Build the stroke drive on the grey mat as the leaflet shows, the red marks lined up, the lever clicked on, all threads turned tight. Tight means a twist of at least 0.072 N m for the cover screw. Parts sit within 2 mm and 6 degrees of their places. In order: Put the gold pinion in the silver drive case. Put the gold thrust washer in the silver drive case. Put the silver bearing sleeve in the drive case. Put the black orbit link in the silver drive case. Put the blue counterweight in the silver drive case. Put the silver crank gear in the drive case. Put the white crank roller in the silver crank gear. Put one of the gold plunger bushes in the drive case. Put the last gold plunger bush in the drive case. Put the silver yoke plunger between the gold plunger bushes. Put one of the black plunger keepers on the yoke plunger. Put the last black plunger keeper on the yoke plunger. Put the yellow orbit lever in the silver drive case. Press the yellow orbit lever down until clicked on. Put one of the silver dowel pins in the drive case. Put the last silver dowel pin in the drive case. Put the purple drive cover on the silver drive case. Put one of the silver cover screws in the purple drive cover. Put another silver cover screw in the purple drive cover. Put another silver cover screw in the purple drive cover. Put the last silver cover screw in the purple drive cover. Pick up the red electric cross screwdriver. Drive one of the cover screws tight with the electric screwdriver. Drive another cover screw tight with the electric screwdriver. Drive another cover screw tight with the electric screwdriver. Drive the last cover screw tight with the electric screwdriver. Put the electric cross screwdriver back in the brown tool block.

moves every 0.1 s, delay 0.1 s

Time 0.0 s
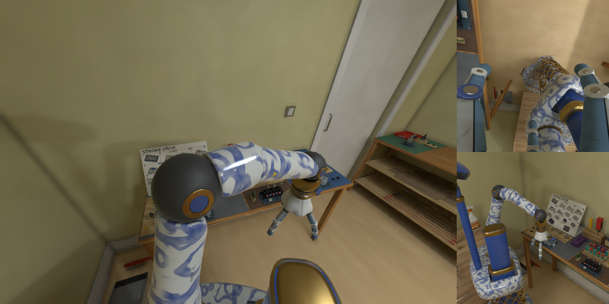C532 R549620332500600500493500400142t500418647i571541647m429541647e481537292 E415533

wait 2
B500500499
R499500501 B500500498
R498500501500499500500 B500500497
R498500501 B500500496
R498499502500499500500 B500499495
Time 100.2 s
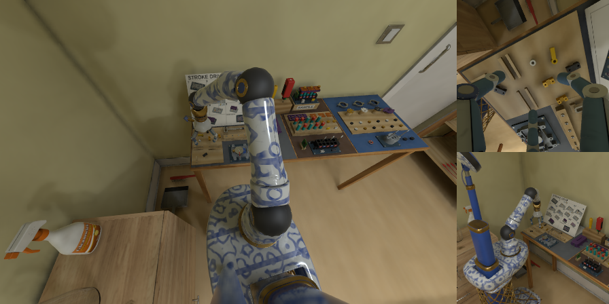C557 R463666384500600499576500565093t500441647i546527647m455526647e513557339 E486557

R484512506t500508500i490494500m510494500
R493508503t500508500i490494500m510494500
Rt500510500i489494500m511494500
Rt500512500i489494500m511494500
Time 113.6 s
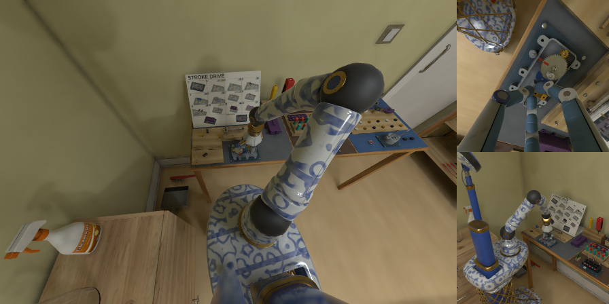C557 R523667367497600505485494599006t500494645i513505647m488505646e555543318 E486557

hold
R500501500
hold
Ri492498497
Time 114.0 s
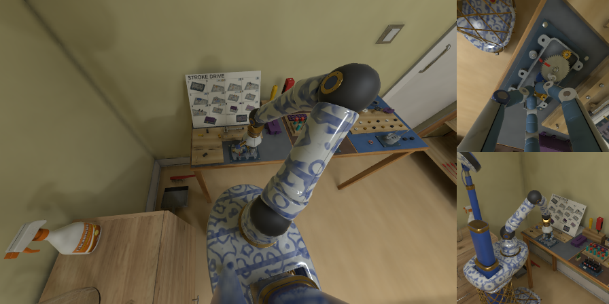C557 R523669367497600505485494599006t500494645i513505647m488505646e554544319 E486557

Ri494499498m506499498
Rt500501500i498500499m502500499
Rt500499500i501500500m499500500
Rt500498500i501501500m499501500
Rt500497500i502501500m499501500
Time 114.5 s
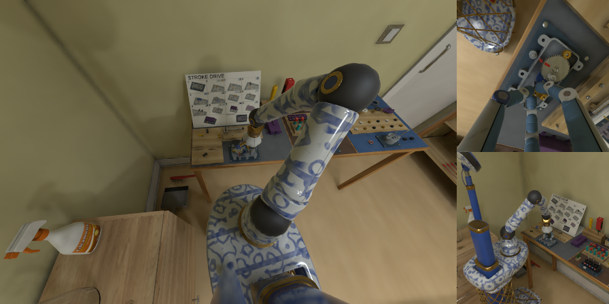C557 R523669367497600505485494599007t500494646i513506647m487505647e554544319 E486557

Rt500497500i502502500m498502500
Rt500492501i504503500m495503500
Rt500492501i502503500m497503500
Rt500493501i500502500m499502500
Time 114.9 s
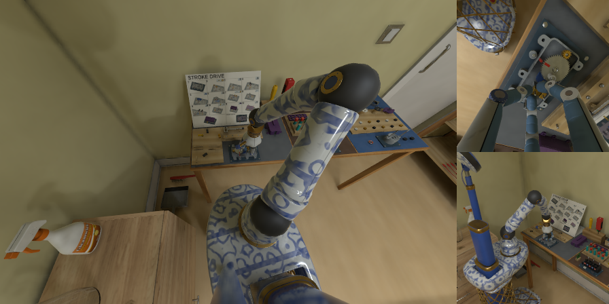C557 R523669367497600505485494599014t500490646i516507647m485507647e554544319 E486557

Rt500496500
R500498500t500497500i500501500m500501500
R497488502500499500500m500501500
R492480506500497500500
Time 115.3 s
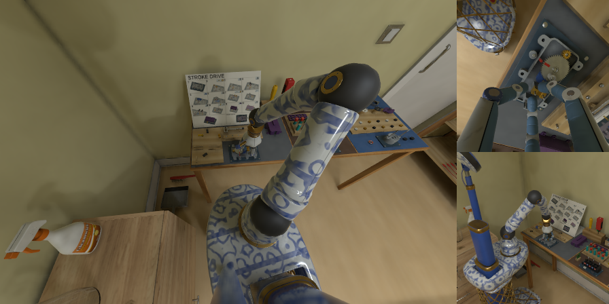C557 R523669367497600505485494599021t500482646i516509647m483509647e554544319 E486557

R479485517500488499500t500499500
R466494529499477498500
R458501536499467498500
R454504537499460498500e493535543
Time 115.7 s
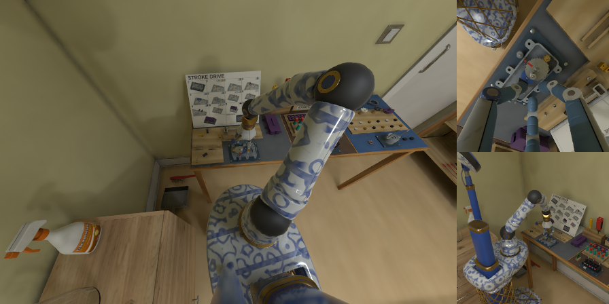C557 R516663372497600505471495596023t500481646i517510647m483509647e552546323 E486557

R454504537499458498500e488539543
R455505537499458498500e481539539
R458505534499463498500
R462505531500470499500
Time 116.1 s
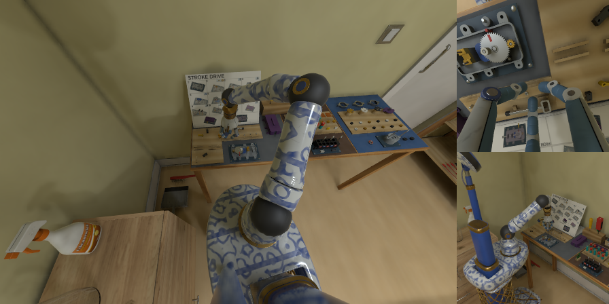C557 R494665390499600500417499556023t500481646i517510647m483509647e547562341 E486557

R471508523500480500500
R482511514500489500500
R492508507
hold
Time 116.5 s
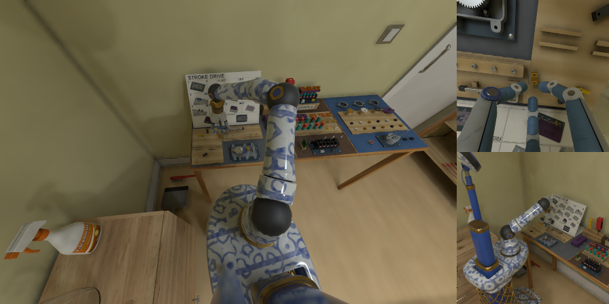C557 R481668400500600498404501526023t500481646i517510647m483509647e537574350 E486557

hold
R500499500501500500500
R500501500
R500507500
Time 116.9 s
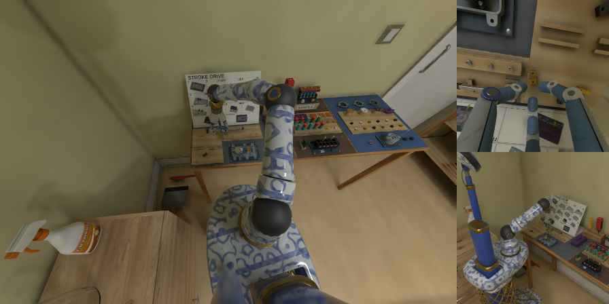C557 R480669401500600499403500526023t500481646i517510647m483509647e536575350 E486557

R500513500501501501500
R500514500
R501511500501500500500
R500507500
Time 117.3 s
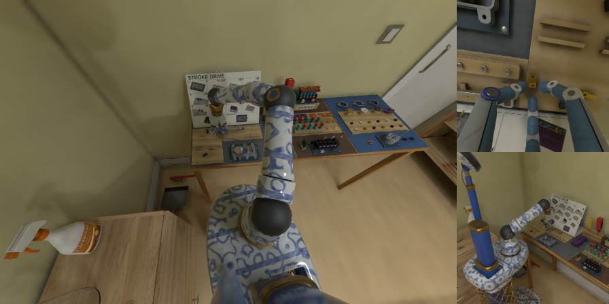C557 R480674401499600500404499526023t500481646i517510647m483509647e536576351 E486557

R500503500t500502500i497498500m503499500
R500501500t500505500i495497500m505498500
hold
Rt500505500i495497500m505497500
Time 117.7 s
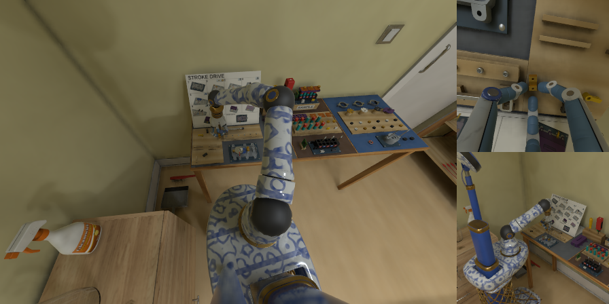C557 R480675401500600501403499526019t500482646i515509647m485509647e536577352 E486557

Rt500499500i499499500m505497500
Rt500499500m505497500
Rm505497500
Rm505497499
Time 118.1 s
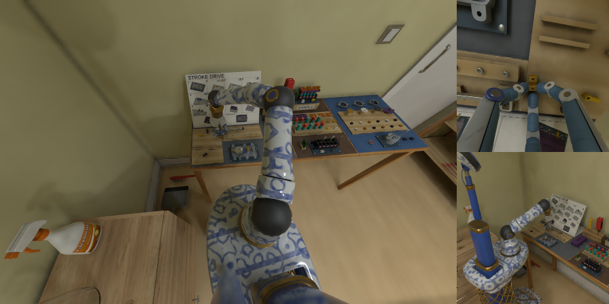C557 R480675401500600501403499526013t500484647i513508647m491506647e536577352 E486557

Rt500502499i497498499m502499499
Rt500505497i493496496m505497496
R500500500t500505498
R500495500t500505498i494496497m503498498
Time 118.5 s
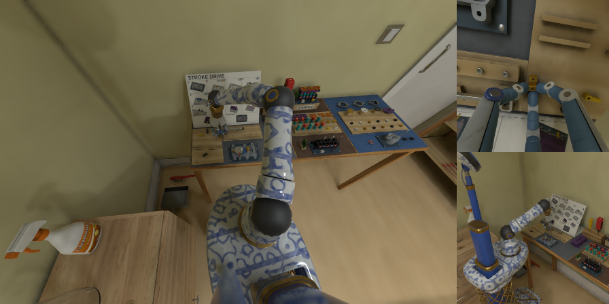C557 R480675401500600501403499526008t500484646i512507647m495503646e536577352 E486557

R501489499e504496498
R507482496t500503499i497496499m500499500e510491494
R516479492500501500500
R529483485499502500500
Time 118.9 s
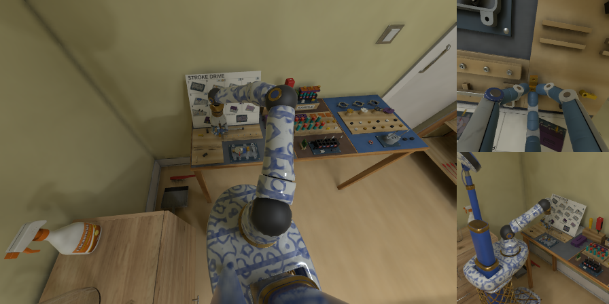C557 R481672400500600501403499526006t500485646i511508646m496503645e538575350 E486557

R541488478499503500500m501500500
R550491474499505500500
R554492471499506500500t500504498i496495497m502500499e538476469
R555493470499505500500m503499498e537479467
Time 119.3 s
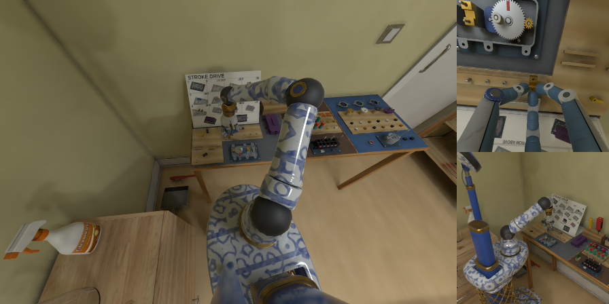C557 R498665391500600501405499531007t500484646i511507647m496503645e551564341 E486557

R553493472499505500500t500505498i496494497e532481466
R547494475499504500500e526485468
R539497479499503499500
R528503486
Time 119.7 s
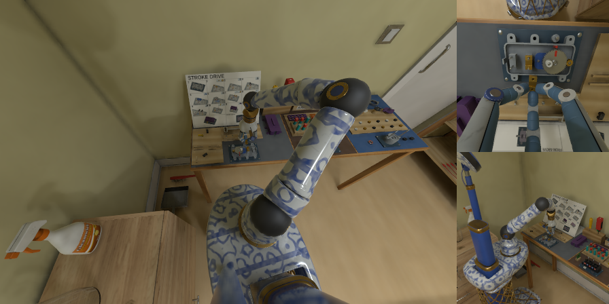C557 R519663381499600501407499538006t500485646i511507647m496502645e565555325 E486557

R517507491499501500500
R508505496
R502502499
hold
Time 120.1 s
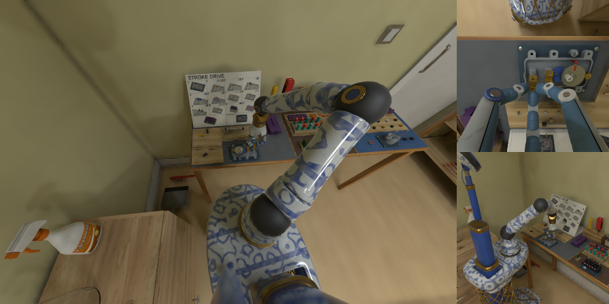C557 R530664375499600500408499540006t500485646i511507647m496502645e569554321 E486557

hold
R499500500497498499500
R499501501495497499500
R499501502494496500500
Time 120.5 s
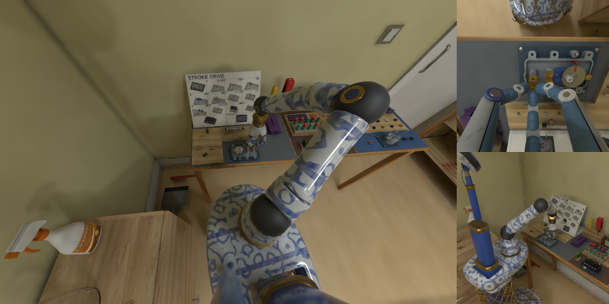C557 R529664375500600498408501539006t500485646i511507647m496502645e569555322 E486557

R499501500494496500500m501499500
R499502500
R500502501
R500503500
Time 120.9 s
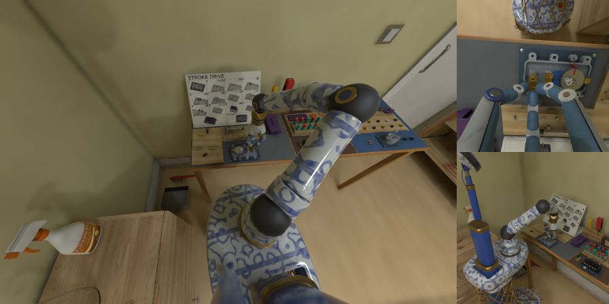C557 R529665375501600491406504534006t500485646i511507647m496502645e569558325 E486557

R500503500
R500504500
R500506500
R500506500
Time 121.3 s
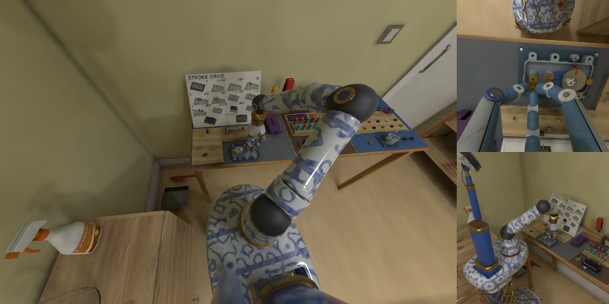C557 R529667375501600491406504534006t500485646i511507647m496502645e569559326 E486557

R500505500
R500503500
hold
hold
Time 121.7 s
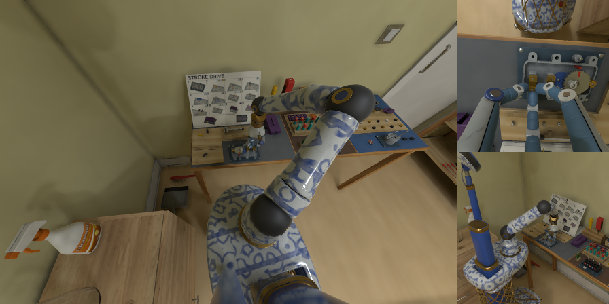C557 R529669375501600491406504534006t500485646i511507647m496502645e569560327 E486557

hold
Rt500502499i498497498m501500499
Rt500500499i499500500m501500500
Rt500499500i501500500m499501500
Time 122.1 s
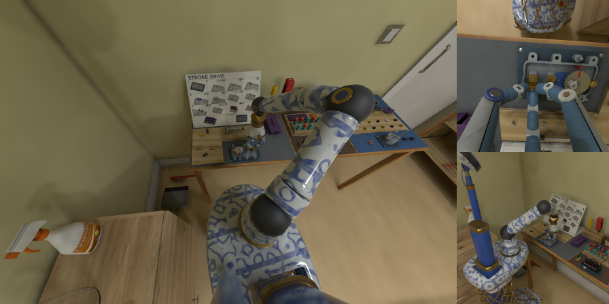C557 R529669375501600491406504534006t500485646i512507647m496502645e569560327 E486557

Rt500498500i501501500m498501500
Rt500498500i502501500m497501500
Rt500497500i503501500m497502500
Rt500497500i504502500m494504501
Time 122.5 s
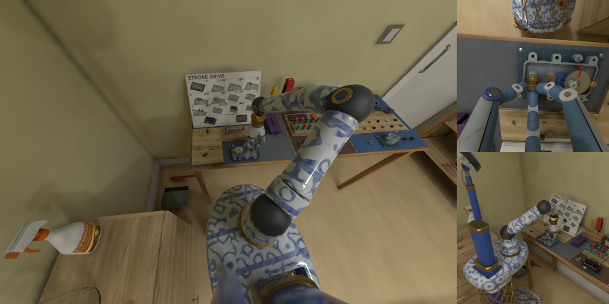C557 R529669375501600491406504534010t500482646i513508647m495503645e569560327 E486557

Rt500499500m491505501
Rt500501500m491505501
hold
R499494500t500496500i504502500m492504501
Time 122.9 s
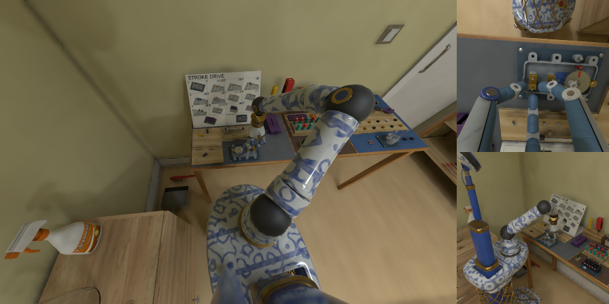C557 R529669375501600491406504534019t500480646i516510647m489507646e569560327 E486557

R497484502t500490500i508505499m490506500
R490482509501502500500m491505500e495497501
R478489520502505499500i506503500e488504513
R467497532503508499500
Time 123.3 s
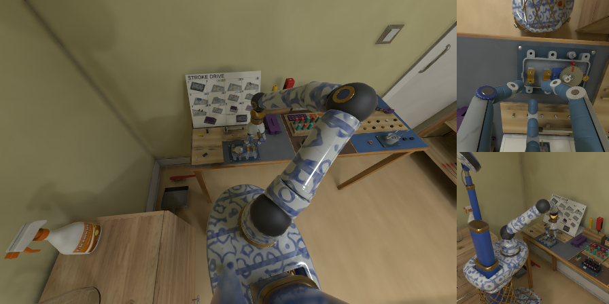C557 R527664377501600491407504535036t500473646i522513646m478513646e568558326 E486557

R459502538504512499500
R456504540506515500500
R456505541507515500500
R459505539506513500500
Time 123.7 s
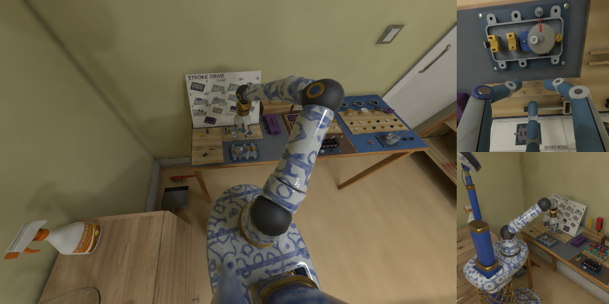C557 R511664392501600496414503551042t500471646i525514647m475514646e555563338 E486557

R464505533505511500500e471518520
R473507525504508501500
R482511518503505501500
R490510510
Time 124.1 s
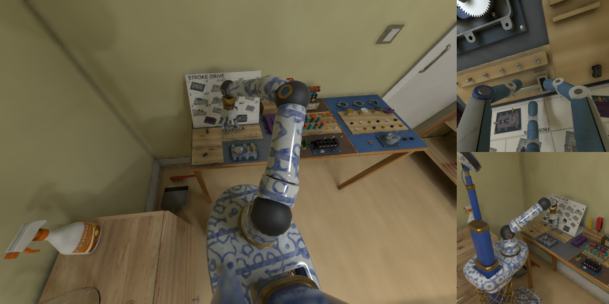C557 R496666406501600502423500564042t500471646i525514647m475515646e542571347 E486557

hold
R500501500501500500500
R501500500
hold
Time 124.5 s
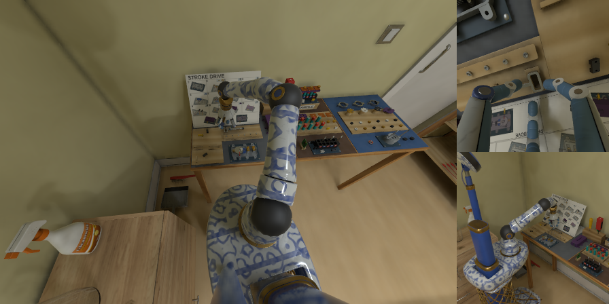C557 R492669410501600504425498566042t500471646i525514647m475515646e539573349 E486557

R500503500
R500508500501500500500
R500511500
R500511500501500500500
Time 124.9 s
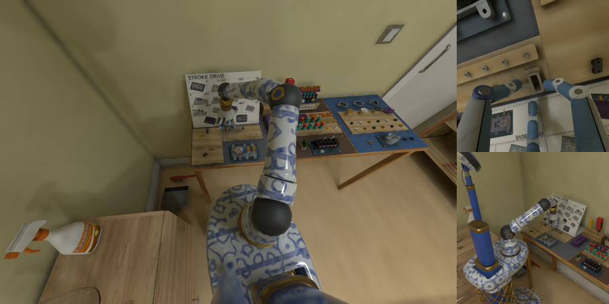C557 R492671410501600505425497566042t500471646i525514647m475515646e539574350 E486557

R500509500
hold
R500501500
Rt500502500i497499500m502499500
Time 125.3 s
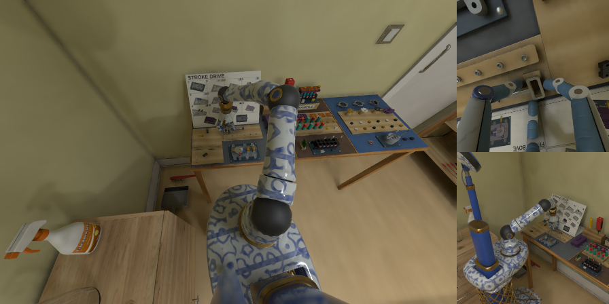C557 R492675410501600505425497566042t500471646i525514647m475515646e539575350 E486557

Rt500505500i495498500m504498500
hold
Rt500505500i495497500m504498500
Rt500505500i495497500m504498500
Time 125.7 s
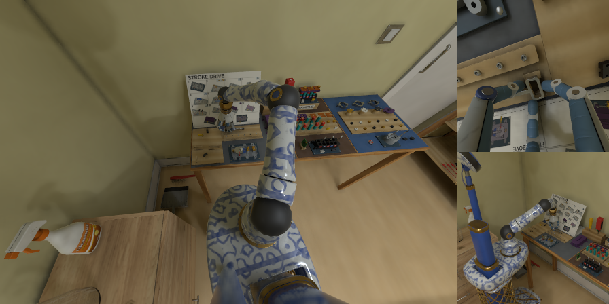C557 R492675410501600505425497566035t500475646i522513647m478513646e539575350 E486557

Ri495497500m504498500
Rt500505500i499499499m504498500
Rt500502499i496497498m504498499
Rt500506497i490494495m509495496
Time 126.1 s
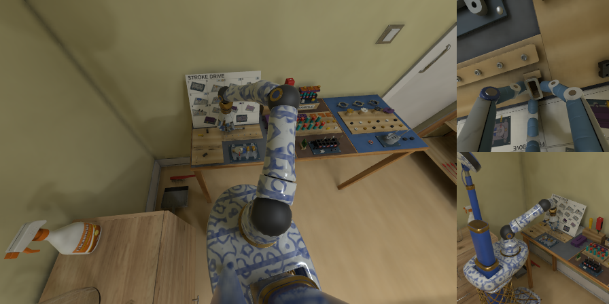C557 R492674410501600506425497566029t500479647i519511647m479512647e539575350 E486557

Rt500510495i485491492m514491493
hold
R500498499m514492493
R500495499i487492494
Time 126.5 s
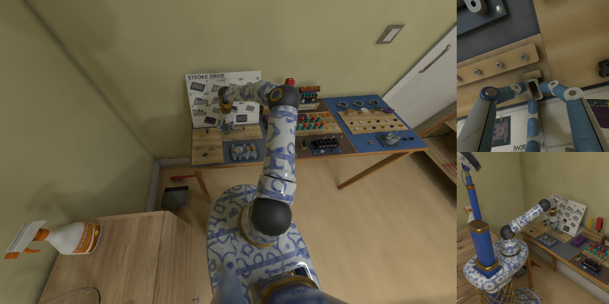C557 R492675410501600506425497566026t500480646i517511646m480512647e539575350 E486557

R500492499
R500492500
R500495500
hold
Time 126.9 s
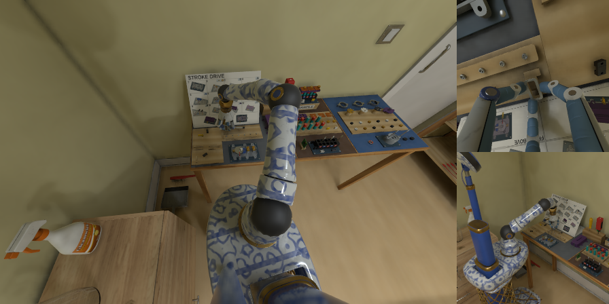C557 R492672410501600505425497566026t500480646i517510646m480511646e539574350 E486557

R500499500
hold
R500498500
R501491499
R502483496
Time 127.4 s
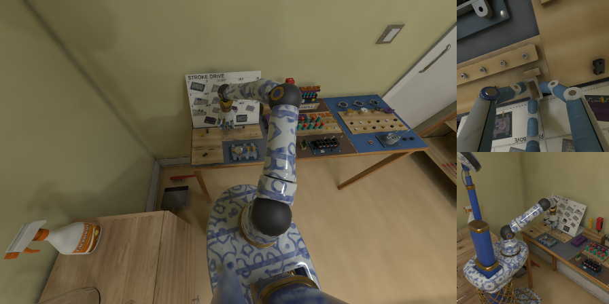C557 R492671410501600505425497566026t500480646i517510646m480511646e539574349 E486557

R507478486500500499500e510483489
R513477475
R520485463499500499500
R525495453498500498500
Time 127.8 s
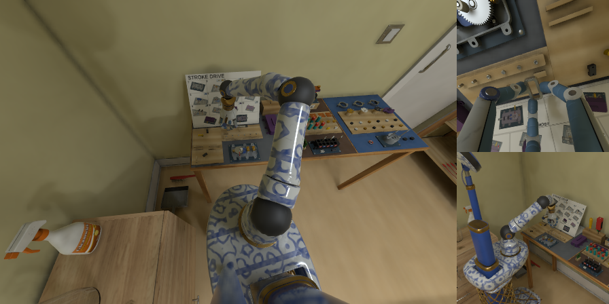C557 R496662402501600506425497566026t500480646i517510646m481511646e544566344 E486557

R527499450
R528499449499500498500e517473469
R525500455
R520502463498500499500
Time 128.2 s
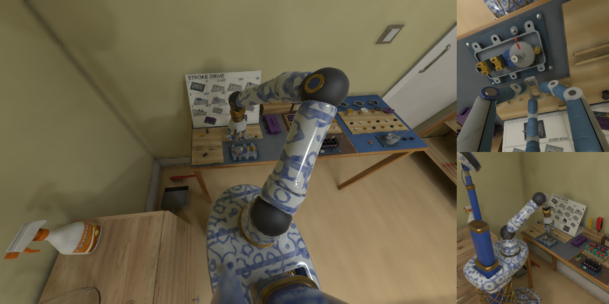C557 R508662380504600506425499566026t500480646i517510646m481511646e551552331 E486557

R514507474
R508509485
R503507493
R501502498
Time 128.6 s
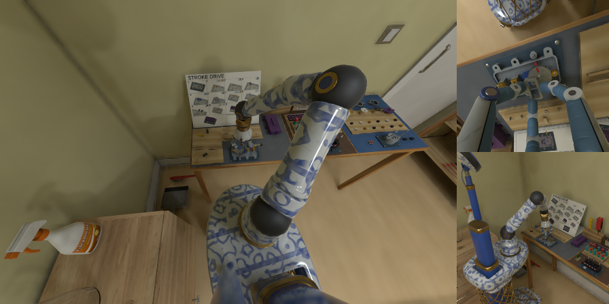C557 R514665371504600504425501566026t500480646i517510646m481511646e554548324 E486557

hold
hold
R500502500
R500504500
R500505500500501499500
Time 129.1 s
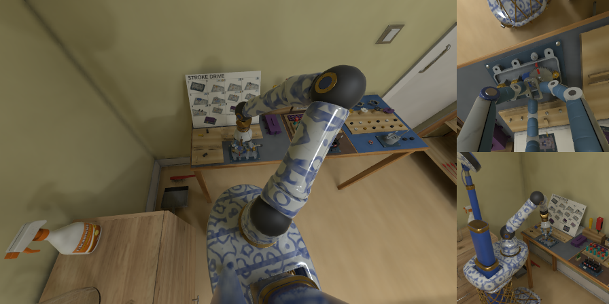C557 R514665370504600504425501566026t500480646i517510646m481511646e554548325 E486557

R500504500
R500503500
R500502500
R500501500
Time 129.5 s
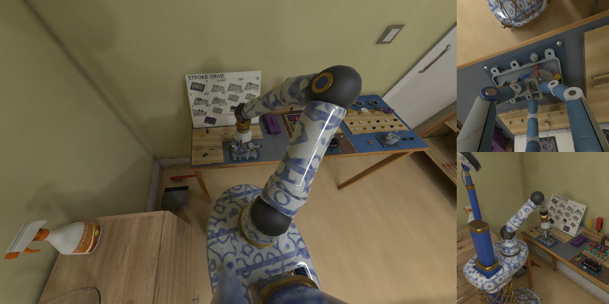C557 R514667370505600504426502567026t500480646i517510646m481511646e553549326 E486557

hold
hold
R500501499501500500500
R500503499
R500503499
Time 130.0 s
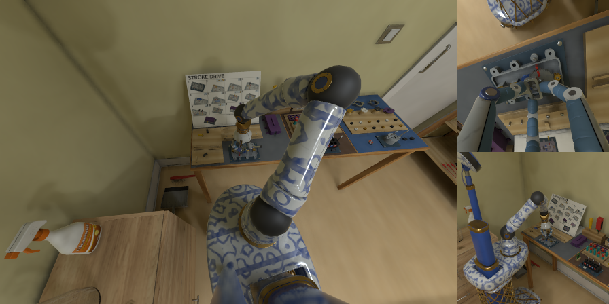C557 R514668370505600504426501567026t500480646i517510646m481511646e553549326 E486557

Ri488493495
R500503500
R500503501
R500503501
R500503501
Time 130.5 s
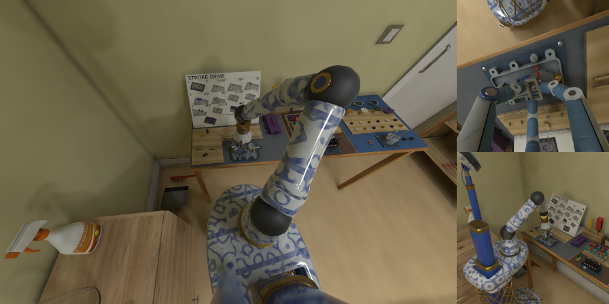C557 R514668371505600505426501567026t500480646i517510646m480511646e552549327 E486557

R500504501
hold
R500505500
hold
R500505499
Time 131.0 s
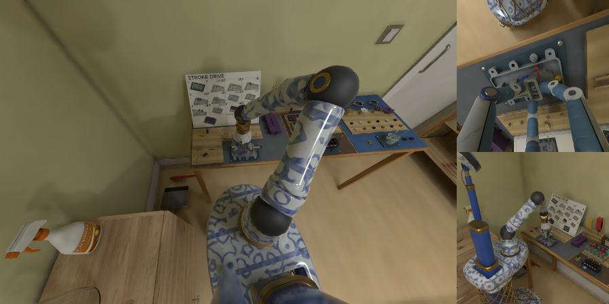C557 R514669371505600505426501567026t500480646i517510646m481511646e552549327 E486557

hold
hold
R500501500i489492495m514494494
R500498500
R500496500
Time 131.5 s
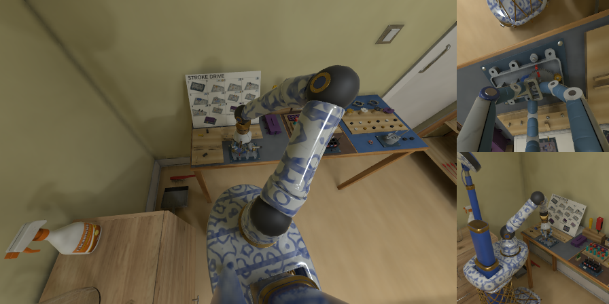C557 R514668371505600505426501567026t500480646i517511646m481511646e552549327 E486557

R500494499
hold
hold
hold
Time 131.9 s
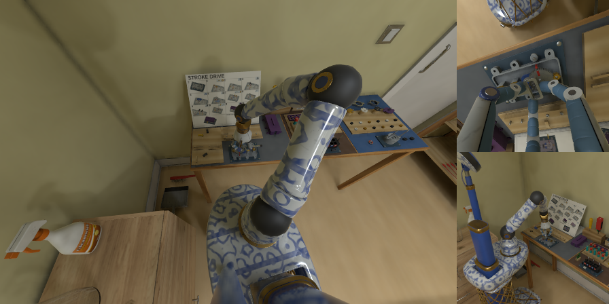C557 R514667370505600504426501567026t500479646i518510647m482511646e552548325 E486557

R500502501500502500500
R500505501500504500500
R500505500500504500500t500510495i487493494m512493494
hold
R500501500
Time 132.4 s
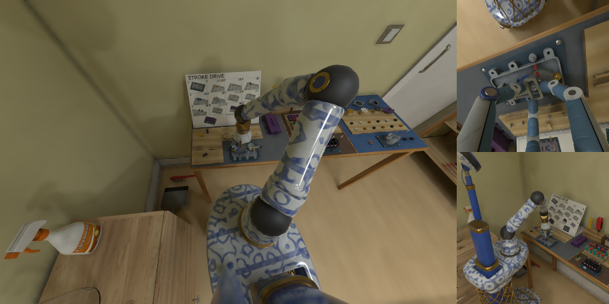C557 R514669370505600504429501570026t500479646i518510647m482511646e552549327 E486557

R500501501e502503502
Re502503502
R500500501
R500501501
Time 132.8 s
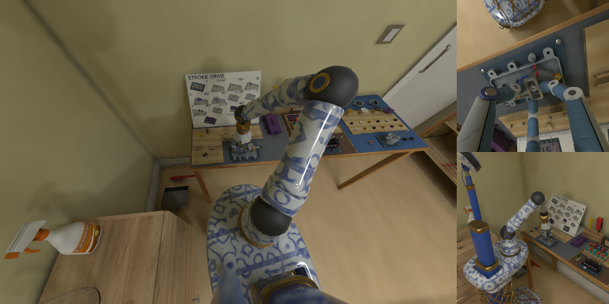C557 R514669371505600504429501570026t500480646i518510647m482511646e552549327 E486557

hold
R500501500
R500501499
hold
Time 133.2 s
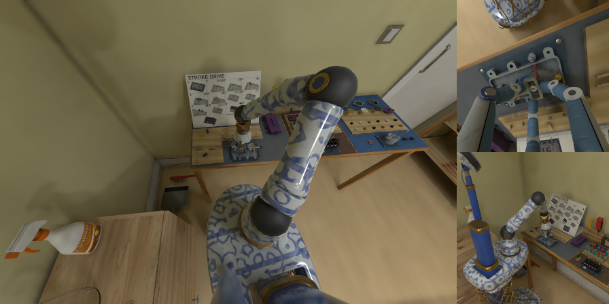C557 R514670371505600504429501570026t500480646i518510646m482511646e552550328 E486557

hold
R500501500t500508497i491495496m509494496
Rt500503499i497498499m503498499
Rt500499500i501500500m500501500
Rt500499500i501501500m499501500
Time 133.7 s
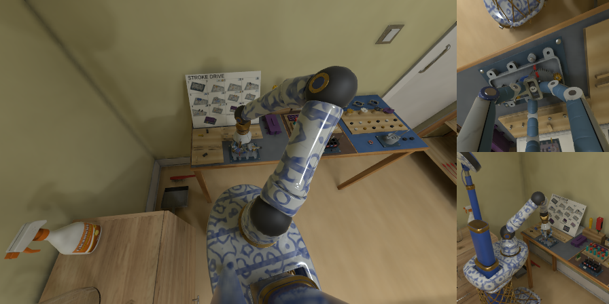C557 R514670371505600504429501570027t500479646i518510646m480511646e552550328 E486557

Rt500499499i502501500
Rt500499500
R500499500
R499490499
